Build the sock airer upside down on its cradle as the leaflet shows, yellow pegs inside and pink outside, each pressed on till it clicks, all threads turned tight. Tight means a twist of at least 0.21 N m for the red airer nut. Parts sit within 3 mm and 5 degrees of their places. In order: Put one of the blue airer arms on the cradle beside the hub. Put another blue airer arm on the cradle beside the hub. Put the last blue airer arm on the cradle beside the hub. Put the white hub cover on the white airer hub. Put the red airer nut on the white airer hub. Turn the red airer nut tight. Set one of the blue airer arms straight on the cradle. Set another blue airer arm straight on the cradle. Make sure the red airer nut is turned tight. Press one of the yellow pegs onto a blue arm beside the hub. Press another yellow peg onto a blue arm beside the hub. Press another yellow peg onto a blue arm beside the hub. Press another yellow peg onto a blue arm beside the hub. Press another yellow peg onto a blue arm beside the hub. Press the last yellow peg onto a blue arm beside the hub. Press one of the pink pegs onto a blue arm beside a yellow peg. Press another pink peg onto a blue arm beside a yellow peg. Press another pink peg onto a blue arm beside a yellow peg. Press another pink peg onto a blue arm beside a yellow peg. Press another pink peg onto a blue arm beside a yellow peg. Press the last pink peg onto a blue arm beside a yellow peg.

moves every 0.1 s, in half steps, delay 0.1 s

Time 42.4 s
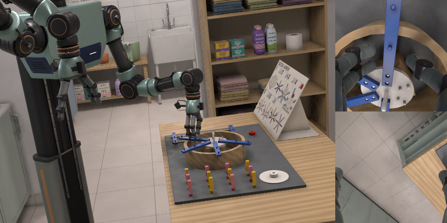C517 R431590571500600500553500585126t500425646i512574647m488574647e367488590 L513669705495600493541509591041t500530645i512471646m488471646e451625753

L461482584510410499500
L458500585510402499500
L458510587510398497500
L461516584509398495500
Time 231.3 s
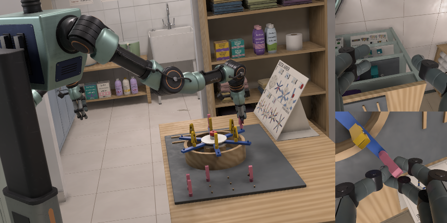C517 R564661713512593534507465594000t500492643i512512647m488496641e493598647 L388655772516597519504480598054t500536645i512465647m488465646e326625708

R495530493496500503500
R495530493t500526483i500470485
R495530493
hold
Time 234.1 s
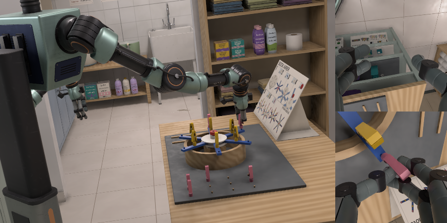C517 R564663712505590543496457590000t500498640i512516649m488497641e495596646 L388655772516597519504480598054t500536645i512465647m488465646e326625708

hold
R497512494500502502500
R497498494504504501500
R499490496
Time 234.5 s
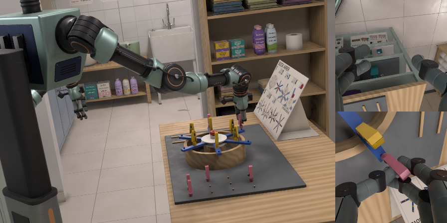C517 R564663712505590544497456590000t500498641i512516649m488497641e495596646 L388655772516597519504480598054t500536645i512465647m488465646e326625708

R499486496
R496486497
hold
hold
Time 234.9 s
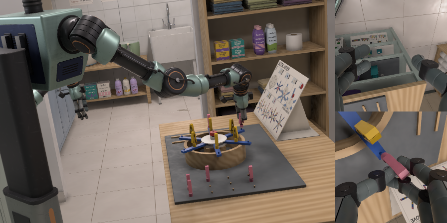C517 R564661711505589544498456590000t500497641i512515649m488496641e494598643 L389655772516597519504480598054t500536645i512465647m488465646e326625708

hold
R500500500498500502500
R500500502496500501500
R498502502
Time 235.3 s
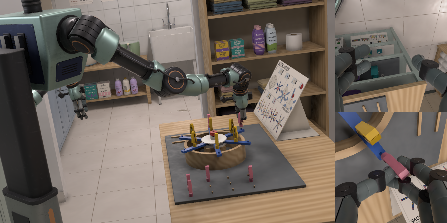C517 R564661712505590544498456590000t500497641i512515649m488496641e494598643 L389655772516597519504480598054t500536645i512465647m488465646e326625708

R496506497
R498508498
R498512498500500500500
R497516496498500502500
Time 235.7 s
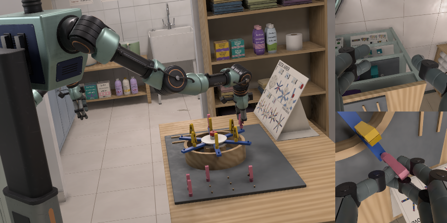C517 R564663712504590543498457590000t500498641i512515649m488497641e495597645 L389655772516597519504480598054t500536645i512465647m488465646e326625708

R495522495
R495528495
R495532493497500504500
hold
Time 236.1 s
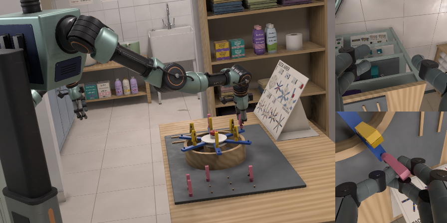C517 R564663712504590543498457590000t500498640i512516649m488497641e495596646 L388655772516597519504480598054t500536645i512465647m488465646e326625708

hold
R493530493496500501500
hold
hold
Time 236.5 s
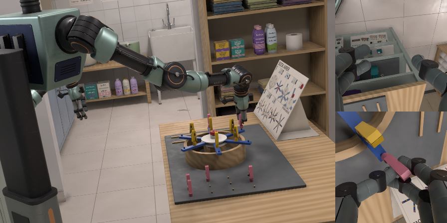C517 R564663712504590543498457590000t500499640i512516649m488497641e496595647 L388655772516597519504480598054t500536645i512465647m488465646e326625708

R495514493502500500500
R495500493506502499500
R497490494506502499500
R497486496
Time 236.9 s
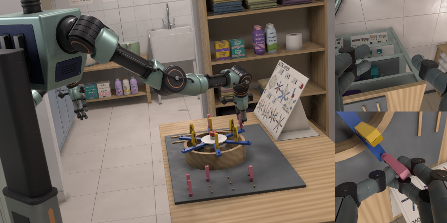C517 R564663711505589546498454589000t500498641i512516649m488497641e495597644 L389655772516597519504480598054t500536645i512465647m488465646e326625708

R496486497t500521486
hold
hold
hold
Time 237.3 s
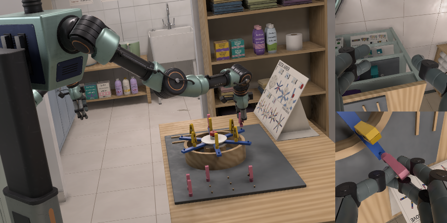C517 R564661711505589546498454589000t500498641i512515649m488496641e494599642 L389655772516597519504480598054t500536645i512465647m488465646e326625708

R498500500496498499500
R500500502492498501500
R497502504494498501500
R496506501
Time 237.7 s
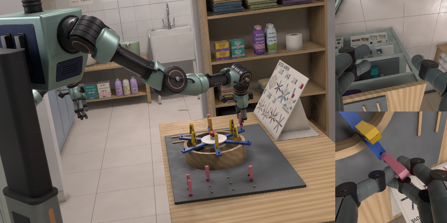C517 R564661712504590543498457590000t500498641i512515649m488496641e495598644 L389655772516597519504480598054t500536645i512465647m488465646e326625708

R496510497
R497510496
R497516496
R495522495498500502500
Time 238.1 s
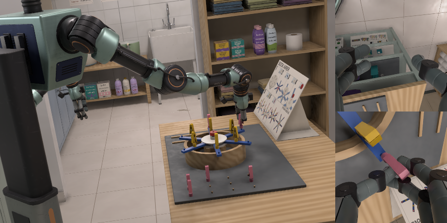C517 R564663712504590543497457590000t500498641i512516649m488496641e495597645 L388655772516597519504480598054t500536645i512465647m488465646e326625708

R495528493496500503500
R495532493
hold
hold
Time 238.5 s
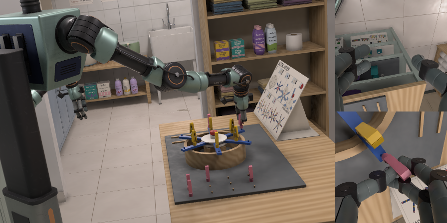C517 R564663712504590543497457590000t500499640i512516649m488497641e496595647 L388655772516597519504480598054t500536645i512465647m488465646e326625708

hold
R495514491502502500500
R495498491508504499500
R497490492t500519488
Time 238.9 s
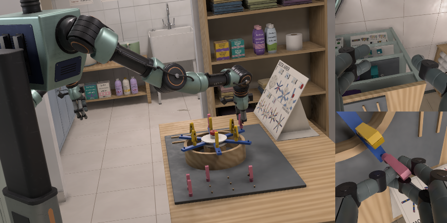C517 R564663712504589545498455589000t500499640i512516649m488497641e495596646 L388655772516597519504480598054t500536645i512465647m488465646e326625708

R497486494t500520487
R496486497502500500500
hold
hold
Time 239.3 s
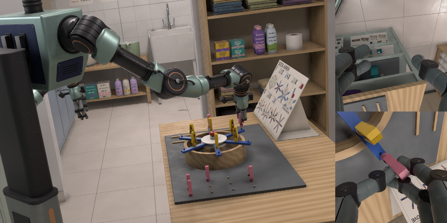C517 R564661711504588547499453588000t500498641i512515649m488496641e494599641 L389655772516597519504480598054t500536645i512465647m488465646e326625708

hold
R500498500496500501500
R500500502494498503500
R498502502
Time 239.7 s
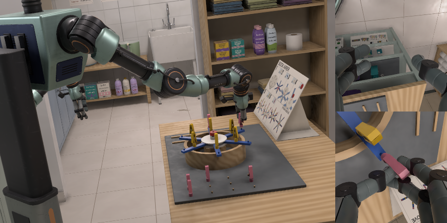C517 R564661711504589546499454589000t500498641i512515649m488496641e494598642 L389655772516597519504480598054t500536645i512465647m488465646e326625708

R496506499
R496508499
R496510499
R496514497498500500500
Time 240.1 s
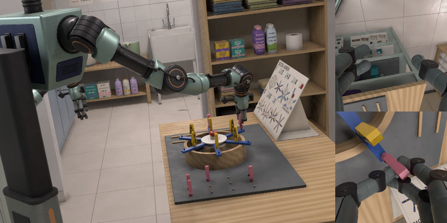C517 R564663712503589545499455590000t500498641i512516649m488496641e495597644 L389655772516597519504480598054t500536645i512465647m488465646e326625708

R495522495
R495526495496500501500
R495530493
R495530493
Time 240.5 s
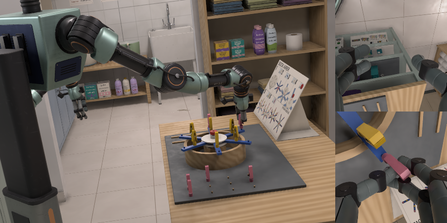C517 R564663712503590544498456590000t500499640i512516649m488497641e496596646 L388655772516597519504480598054t500536645i512465647m488465646e326625708

R495528493497500504500
hold
hold
R495512493502502500500
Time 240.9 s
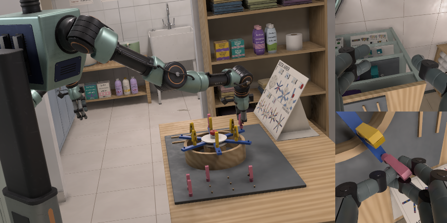C517 R564663712503589545499455589000t500499640i512517649m488497641e496594647 L388655772516597519504480598054t500536645i512465647m488465646e326625708

R497498494506502499500
R497488494
R499484496
R496486497
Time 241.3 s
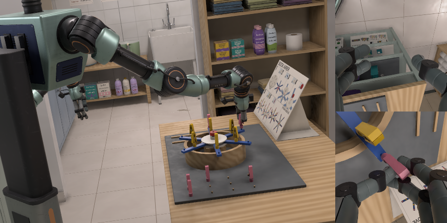C517 R564662711503588547499453588000t500498641i512516649m488496641e495598643 L389655772516597519504480598054t500536645i512465647m488465646e326625708

hold
hold
hold
R498498500496498499500
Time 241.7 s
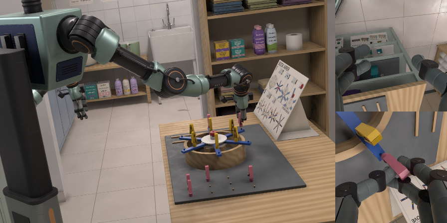C517 R564661711503588547499453588000t500498641i512516649m488496641e495598642 L389655772516597519504480598054t500536645i512465647m488465646e326625708

R500498500492496499500
R498500500
R496504499
R496504499
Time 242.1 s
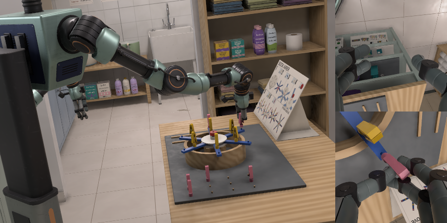C517 R564662711503590544498456590000t500498641i512516649m488496641e495597644 L389655772516597519504480598054t500536645i512465647m488465646e326625708

R496504499
R496506497
R498510498t500521486m500489494
R498514498498500500500
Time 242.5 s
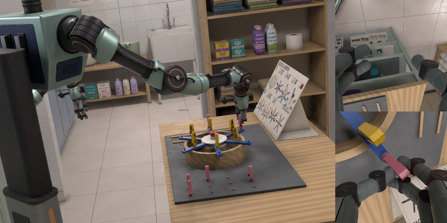C517 R564663711503590544498456590000t500498641i512516649m488496641e495597644 L389655772516597519504480598054t500536645i512465647m488465646e326625708

R497518496
R495522493498500502500
R495524493
Rm500487493
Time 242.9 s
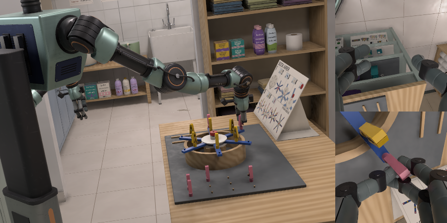C517 R564664711503590544498456590000t500498640i512516649m488497641e495596645 L388655772516597519504480598054t500536645i512465647m488465646e326625708

R497516496
hold
hold
R498508498498500500500t500511493i500482493m500494496
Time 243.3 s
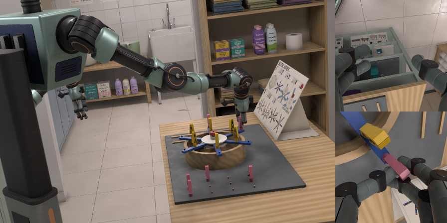C517 R564665711503590544498456590000t500499640i512516649m488496641e496596646 L388655772516597519504480598054t500536645i512465647m488465646e326625708

R498500500t500501500i500499500m500499500
R500498498t500499500i500501500m500501500
R498496498500500498500t500498500i500503500m500502500
Rt500497500i500503499m500503500
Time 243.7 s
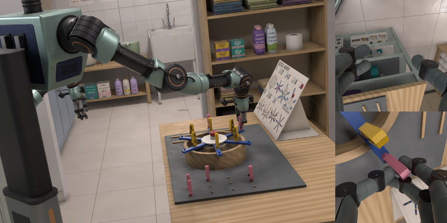C517 R564665711503590543498457590000t500497641i512518650m488498642e495596646 L389655772516597519504480598054t500536645i512465647m488465646e326625708

R496492497t500491501i500505498m500513502
R498470498t500483503i500509497m500521504
R495446493t500482504i500506498m500523505
R482430471494492501500t500486503i500502499m500517504
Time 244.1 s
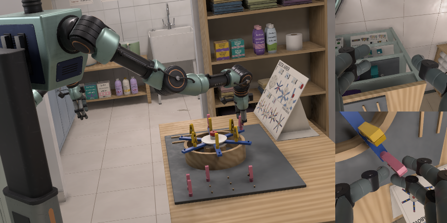C517 R564661711504590544497456590015t500486643i512524647m488511644e495597644 L389655772516597519504480598054t500536645i512465647m488465646e326625708

R463432443488484500500m500509502
R449446414491474495500
R437466399493464489500i500499500m500502500
R432482390498460484500
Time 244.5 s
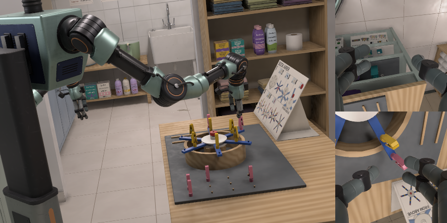C517 R556649699501592538484462591031t500476645i512525647m488523647e494602631 L389655772516597519504480598054t500536645i512465647m488465646e326625708

R433492394504460482500
R430500392502458484500i500499500
R428504389495456489500
R426510387486452498500
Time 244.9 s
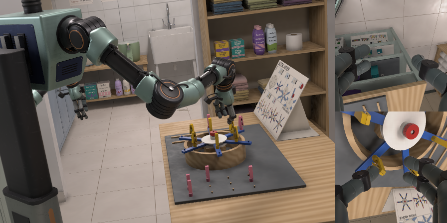C517 R543648677501592538455466583031t500475645i512524647m488524646e490600597 L389655771516597519504480598054t500536645i512465647m488465646e326625708

R425520385475446509500
R430536390470446514500
R437558399476448513500
R447574414485456508500
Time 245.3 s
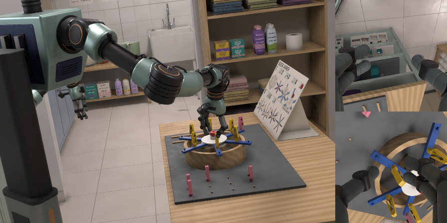C517 R528654654486597520429476566031t500475645i512524647m488524646e492583579 L389655772516597519504480598054t500536645i512465647m488465646e326625708

R462584440496468497500
R476578467501482492500
R488556486501492492500
R494532497499498496500
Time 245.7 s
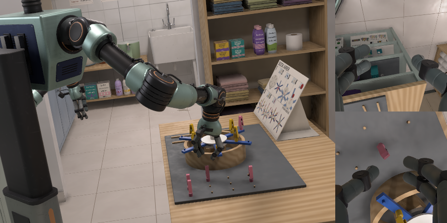C517 R521671643484598514417479551031t500475645i512524647m488524646e486586575 L389655772516597519504480598054t500536645i512465647m488465646e326625708

hold
hold
hold
hold
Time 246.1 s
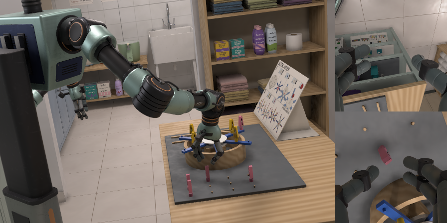C517 R521673644485598513416480551031t500475645i512524647m488524646e483591576 L389655772516597519504480598054t500536645i512465647m488465646e326625708

hold
R498514498500502498500t500502501i500496500m500497500
R500530498498504498500t500504501i500494500m500495500
R500538500t500504500
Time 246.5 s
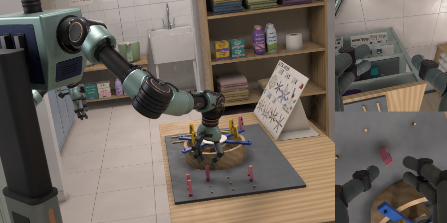C517 R521675643485598513417481552029t500476645i512522647m488523646e483591576 L389655772516597519504480598054t500536645i512465647m488465646e326625708

R498532500t500506500i500494500m500495500
R498520500t500506500i500494500m500495500
R498510498t500505500i500494500m500495500
Rt500505500i500494500m500495500
